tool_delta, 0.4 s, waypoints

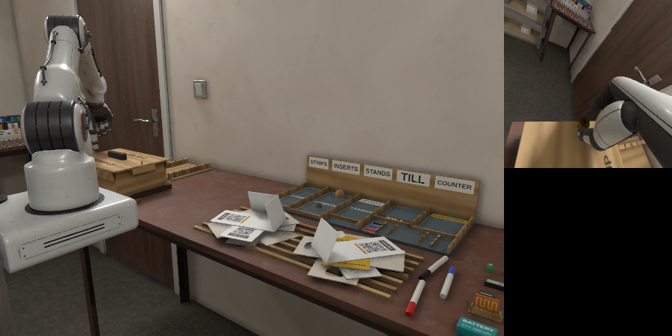R -671 309 1636, 0 100 0, -33 -1 94, 9, tips 22 46 177, 22 88 178, 9 64 89, -15 61 79, -31 59 72. Base. Camera 470, 0 25 97, 100 2 0

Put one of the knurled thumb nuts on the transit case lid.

R501500508500500500491t501511497i501491498m500499501r500500500l501500500
